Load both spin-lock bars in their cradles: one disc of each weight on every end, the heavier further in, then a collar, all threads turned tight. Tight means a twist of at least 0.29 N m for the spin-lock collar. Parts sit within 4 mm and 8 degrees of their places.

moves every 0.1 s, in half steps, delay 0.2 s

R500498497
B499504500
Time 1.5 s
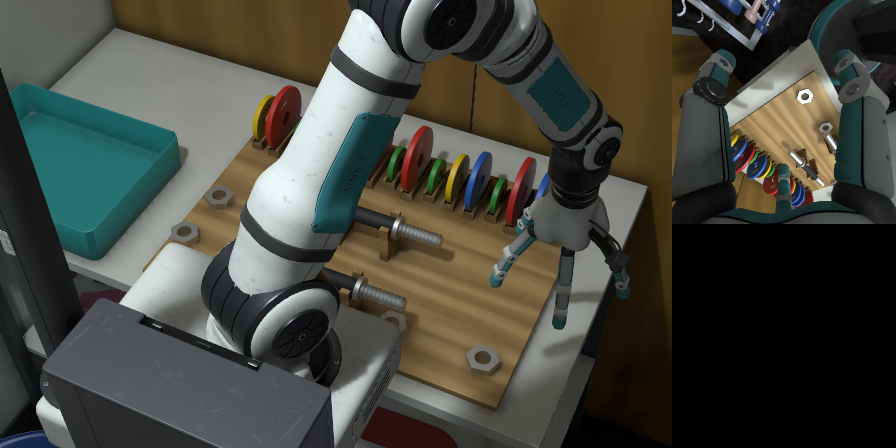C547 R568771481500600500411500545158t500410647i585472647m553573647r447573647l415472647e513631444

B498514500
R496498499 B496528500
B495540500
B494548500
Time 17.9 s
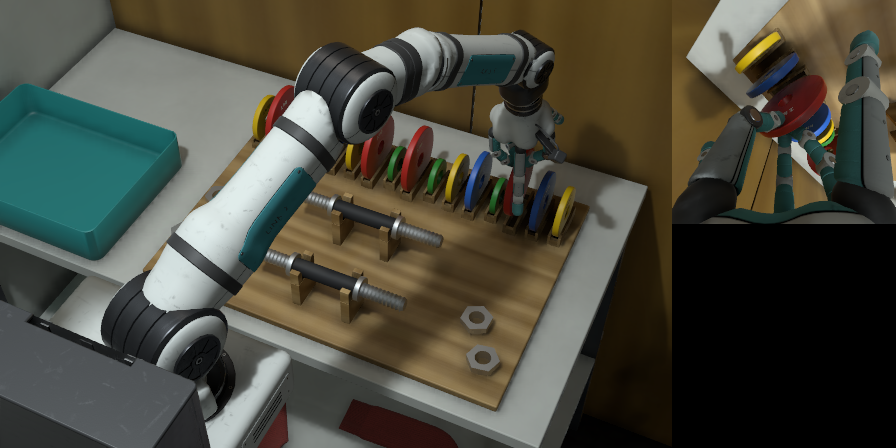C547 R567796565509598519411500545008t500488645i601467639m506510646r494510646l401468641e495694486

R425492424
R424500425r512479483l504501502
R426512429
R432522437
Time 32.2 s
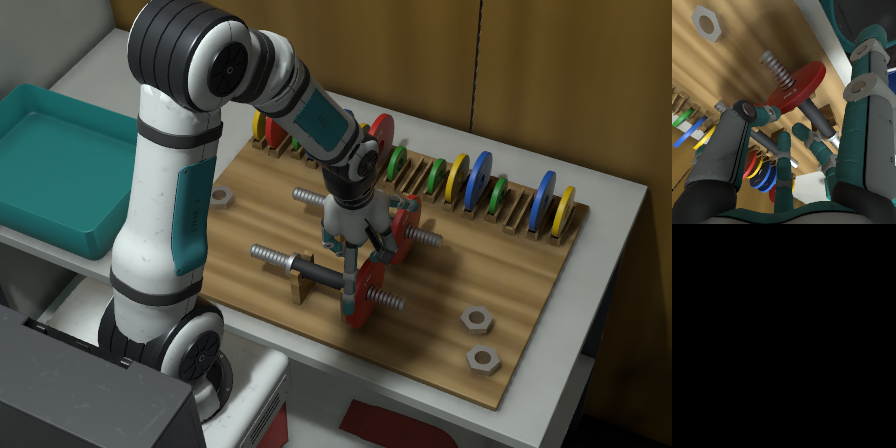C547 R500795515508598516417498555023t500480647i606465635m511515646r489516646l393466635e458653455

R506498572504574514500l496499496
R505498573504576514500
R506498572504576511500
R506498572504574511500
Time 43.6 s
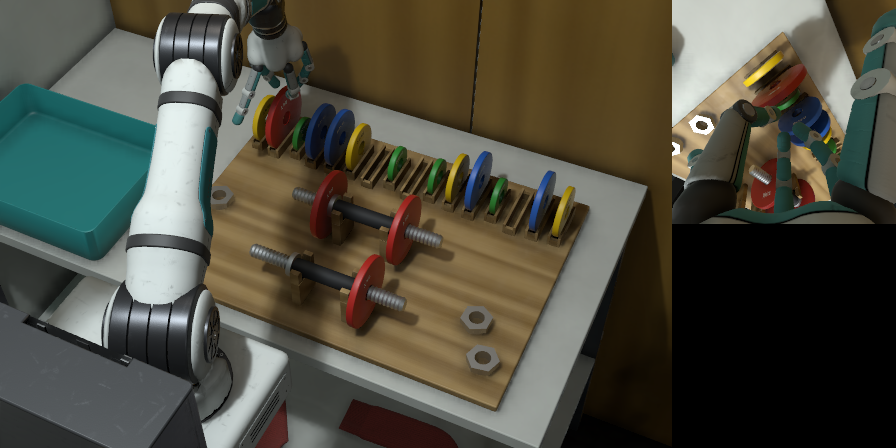C547 R466793615509598518589500455024t500480646i613463629m512515647r488516646l389464631e449695509

R499510507
R501504498
hold
R500500497
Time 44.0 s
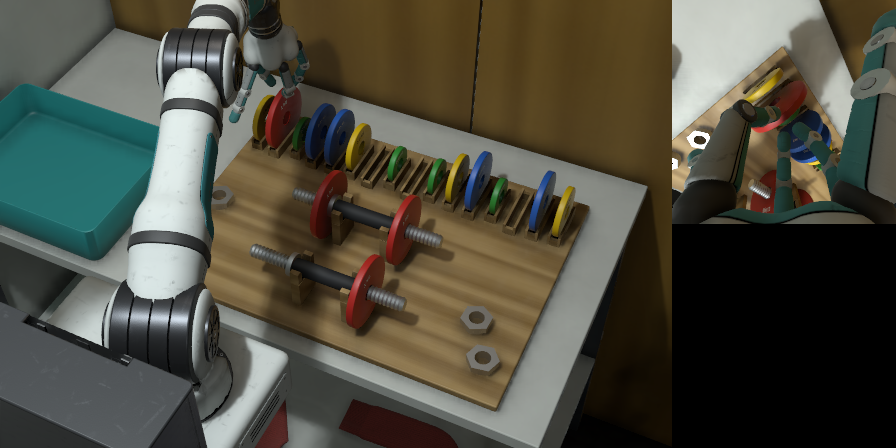C547 R463798621509598519589500455024t500480646i613463629m512515647r488516646l389464631e448704513

hold
hold
hold
R503510497
R501522498t500501500m499499500r501499500
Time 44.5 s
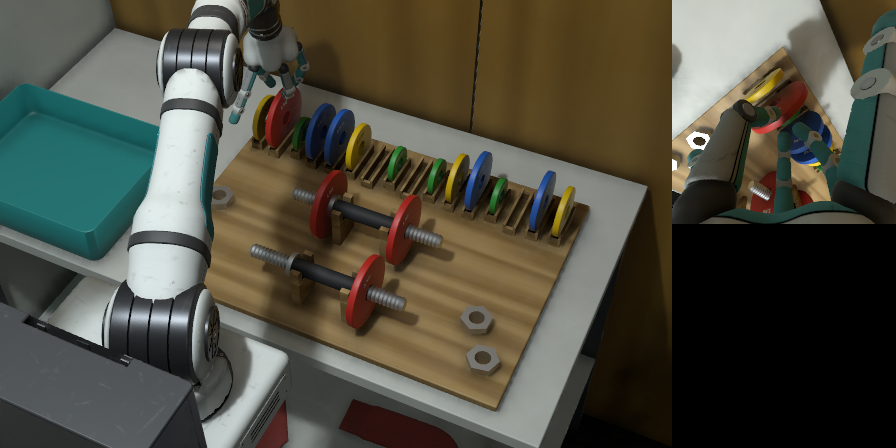C547 R463798621509598519589500455024t500480646i613463629m512515647r488516646l389464631e448704513

R500530497t500504500m497496500r503496500
R500526497t500504500
R501514496t500504500m497496500r503496500
Rt500504500m499499500r503496500
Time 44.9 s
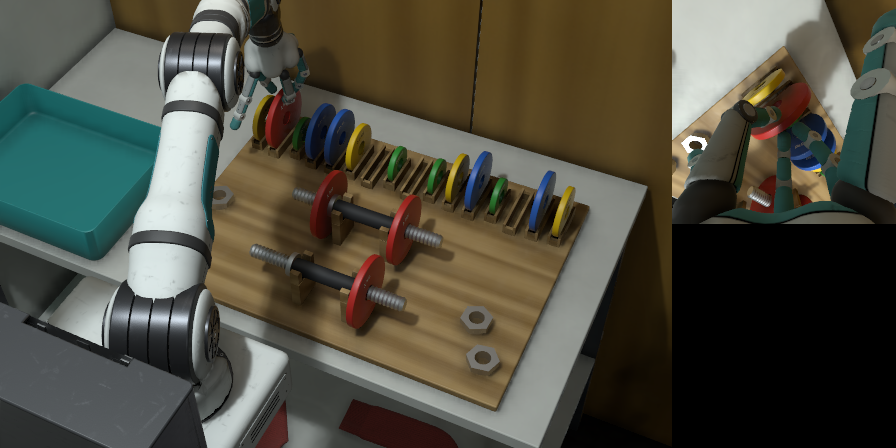C547 R463803622509598519589500455021t500482646i613463629m511514647r489515647l389464631e448706514

R500496497t500504500r503496500
Rt500501500m499499499r501499499
Rt500510494i498500501m493490494r506491494l500500499
Rt500520486i496501504m487482487r511484487l503501502
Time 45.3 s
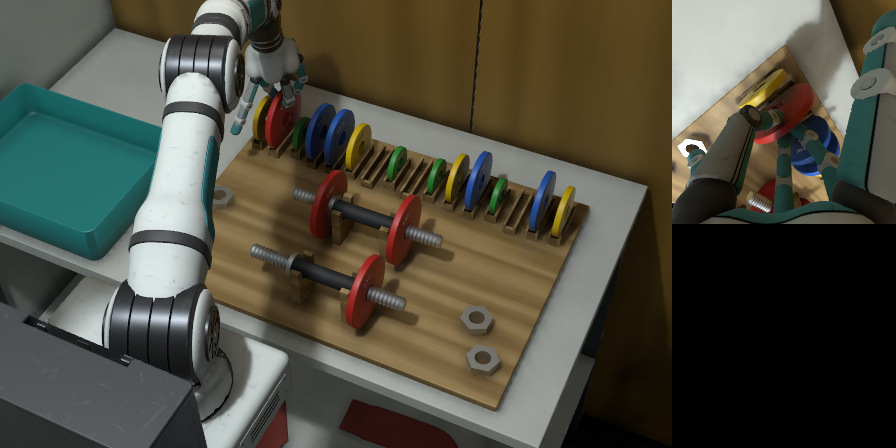C547 R463805621509598519589500455013t500486647i613463629m509512647r492512647l389464631e448707514

Rt500526480i494502505m485478482r515478482l505502504
R500482497i494502505m486480483l505502504
R501468496t500525481i494502505m487480483l503501503
R501450493i494502505r513480483l502500501
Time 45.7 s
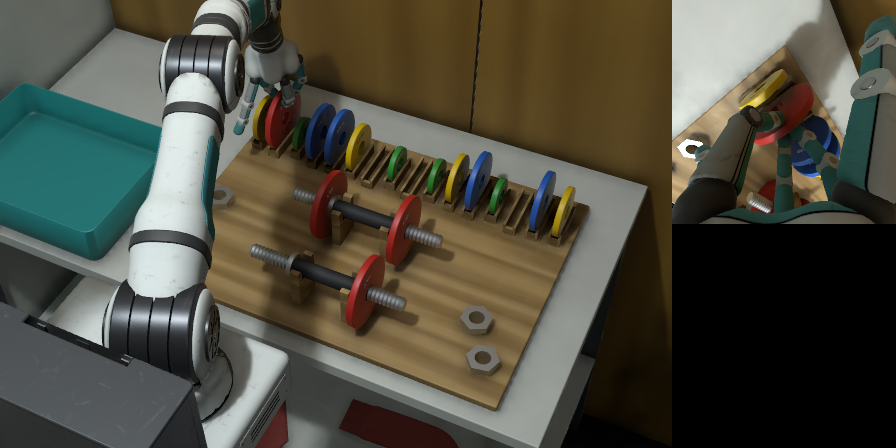C547 R463805621509598519589500455008t500488645i608465633m506510646r494510646l396467637e448707514

R498442483i494502504
R493444455i494502504l502500501
R487458425i495502503l504502503
R484472402497500500500i494502504m487479484l505502503
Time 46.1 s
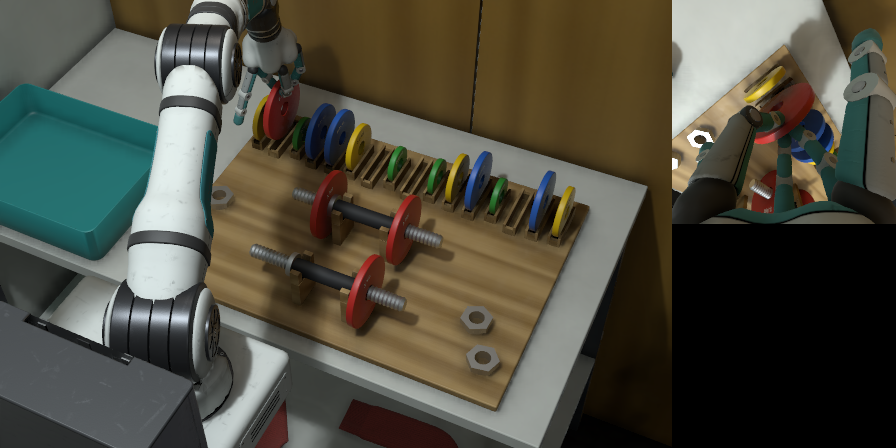C547 R463798620509598519589500455008t500488645i602467638m506510646r494510646l400467640e448701512

R483484394
R482490392496498502500
R482490392m488479483r512479483l502501501
R483492391l503501501
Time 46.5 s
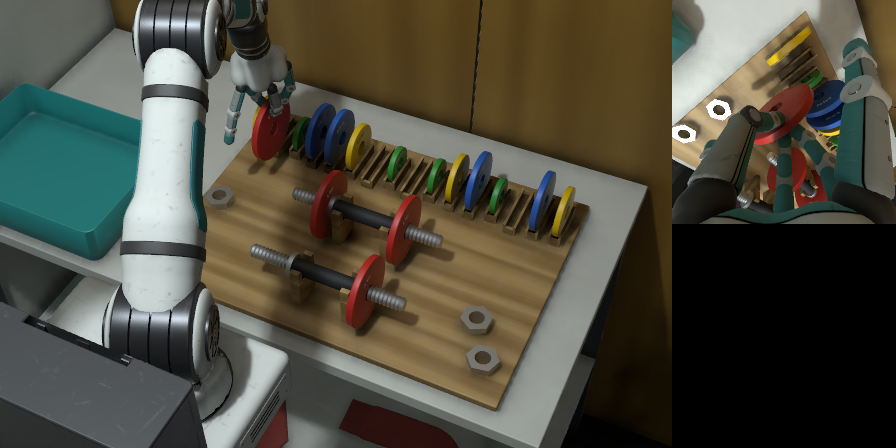C547 R459793598509598518589500455008t500488645i595469643m506510646r494510646l405469643e446682500

R483492391
R483492391497502500500l503501501
R483492391496500502500l503501501
R482496390496500502500
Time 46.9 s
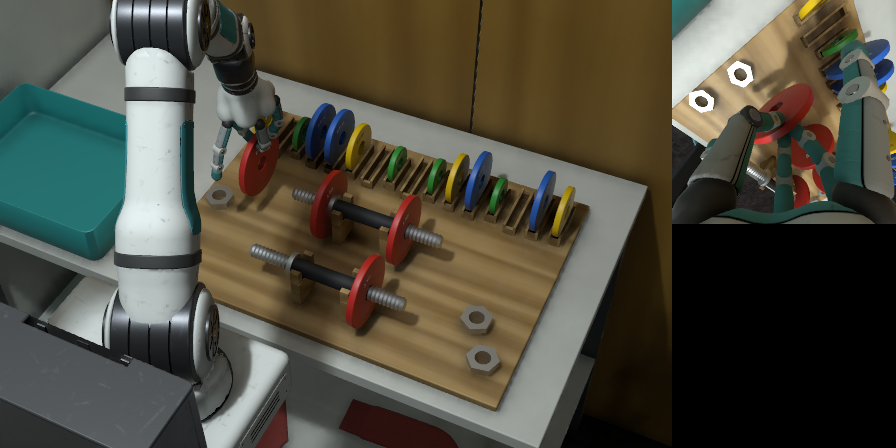C547 R455793575508598517590500455008t500488645i594470644m506510646r494510646l408470644e444668487

R482500392
R485508395497500500500
R490518402
R495530424
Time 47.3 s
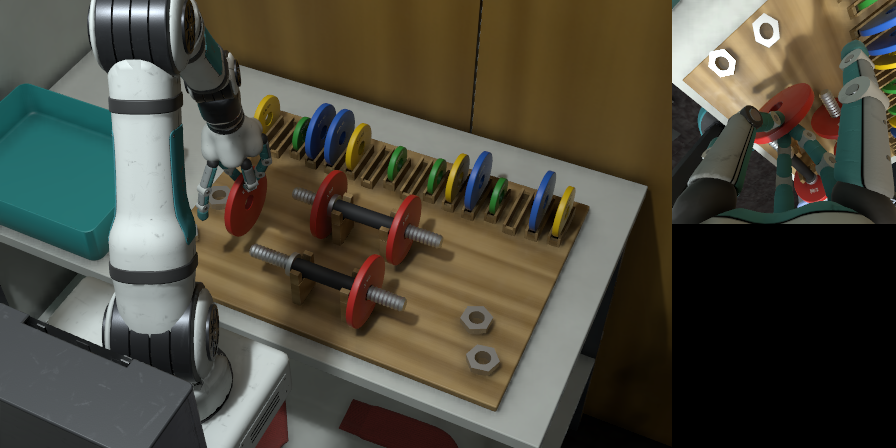C547 R450794552508598516589500455008t500488645i594470644m506510646r494510646l411471645e442659473

R501532452499500502500
R503524474m489479483
R504512488
R502500494
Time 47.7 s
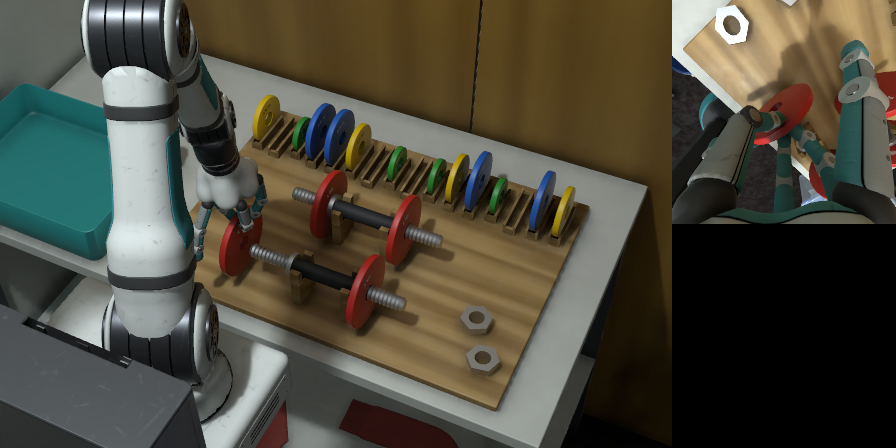C547 R449802538507599515589500455008t500488645i594470644m506510646r494510646l411471645e442657469

R500494497
hold
hold
Rt500526480r511479483
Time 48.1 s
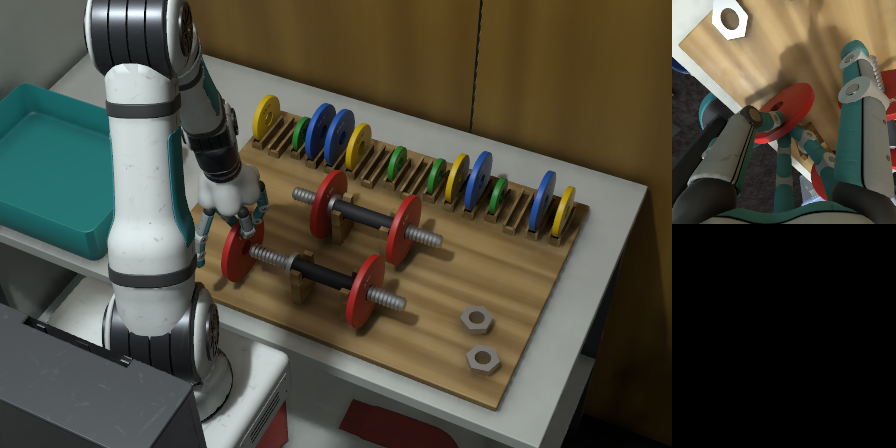C547 R450803537507599515589500455008t500488645i594470644m506509646r494510646l411471645e442657470

Rm490478483
R503492497
R508492494
R516492490
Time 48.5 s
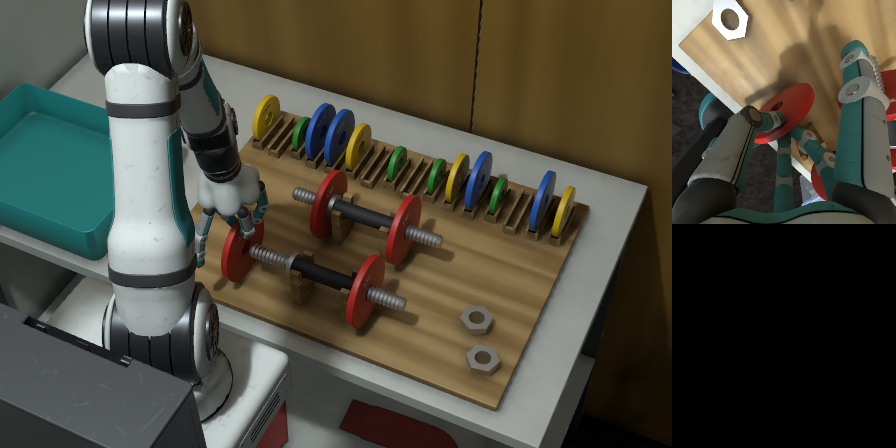C547 R450803537507599515589500455008t500488645i594470644m506509646r494509646l411471645e442657470

R520492488
R520492488
R520492488
R523492485
